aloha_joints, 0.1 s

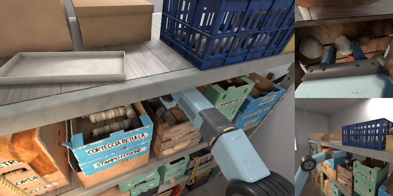R joints -33 20 9 72 -1 76 79, 699 451 1262, 13 17 -98, 60 77 22, 50. Camera 143 339 1836, 71 25 -66, 37 -93 4
[-0.569, 0.356, 0.164, 1.249, -0.014, 1.328, 1.383, 0.54]

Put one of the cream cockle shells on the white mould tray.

[-0.544, 0.291, 0.171, 1.354, 0.023, 1.169, 1.358, 0.52]
